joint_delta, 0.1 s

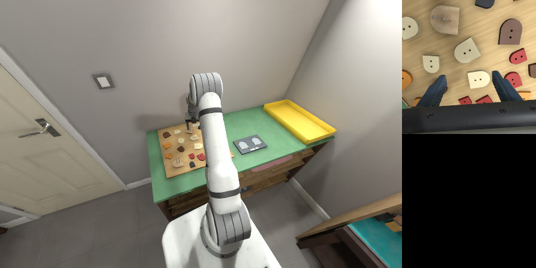R joints 13 45 86 0 50 9, 656 -137 936, -1 0 -100, -37 -93 0, 76. Torso joints 544. Base. Head -25 45. Camera -2 116 1578, 64 -30 -71, -42 -91 0

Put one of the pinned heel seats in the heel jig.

R486578401505516571500 B500500500 E500500
